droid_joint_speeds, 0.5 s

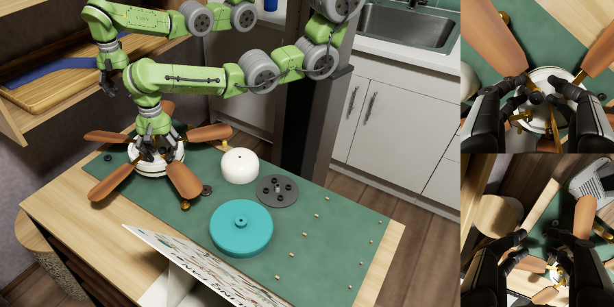R joints 4 2 85 26 121 147 -27, 554 -228 173, 0 1 -100, -81 59 0, 31, tips 19 -24 146, 18 23 147, -18 24 146, -18 -23 147. L joints -17 11 64 32 129 135 -71, 570 52 109, 1 1 -100, 79 -61 0, 32, tips 19 24 147, 18 -24 146, -18 -24 146, -18 25 146. Torso joints 738. Base. Camera 812 760 786, -41 -59 -69, -81 59 -3

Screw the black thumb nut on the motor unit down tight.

[0.00, 0.00, 0.00, 0.00, 0.00, 0.00, 0.00, 0.75, 0.000, 0.000, 0.000, 0.000, 0.000, 0.000, 0.000, 0.000, 0.000, 0.000, 0.000, 0.000, -0.01, -0.09, -0.14, 0.38, -0.20, 0.28, 1.48, 0.82, 0.000, -0.010, 0.000, 0.000, 0.008, 0.000, 0.000, 0.008, 0.000, 0.000, -0.011, 0.000, 0.000, 0.000, 0.000, 0.000]
